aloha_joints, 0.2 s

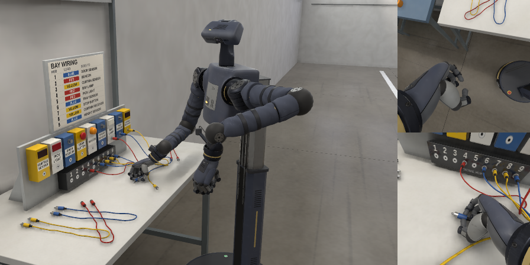R joints 6 28 -50 107 -20 -69 111, 459 -119 -4, 31 35 -88, 75 -66 1, 1, tips 18 34 105, 18 58 107, 7 44 67, -10 40 59, -21 40 54. L joints 58 104 -74 110 97 -65 18, 310 491 209, -50 -21 -84, -84 -12 53, 11, tips 17 -29 107, 18 -65 107, 7 -44 74, -10 -41 66, -21 -39 59. Torso joints 831. Base. Camera 797 1677 803, -33 -90 -29, -94 34 2
[1.005, 1.823, -1.298, 1.927, 1.694, -1.143, 0.306, 0.11, 0.017, -0.029, 0.107, 0.018, -0.065, 0.107, 0.007, -0.044, 0.074, -0.010, -0.041, 0.066, -0.021, -0.039, 0.059, 0.104, 0.490, -0.877, 1.871, -0.345, -1.211, 1.942, 0.01, 0.018, 0.034, 0.105, 0.018, 0.058, 0.107, 0.007, 0.044, 0.067, -0.010, 0.040, 0.059, -0.021, 0.040, 0.054, 0.831, 0.000, 0.000, 0.000]

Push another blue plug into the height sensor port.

[1.005, 1.824, -1.298, 1.928, 1.694, -1.143, 0.306, 0.11, 0.017, -0.029, 0.106, 0.017, -0.065, 0.107, 0.007, -0.044, 0.074, -0.010, -0.041, 0.066, -0.021, -0.039, 0.059, 0.107, 0.497, -0.868, 1.910, -0.329, -1.242, 1.922, 0.00, 0.020, 0.052, 0.095, 0.022, 0.040, 0.096, 0.007, 0.044, 0.064, -0.010, 0.040, 0.058, -0.021, 0.041, 0.052, 0.831, 0.000, 0.000, 0.000]
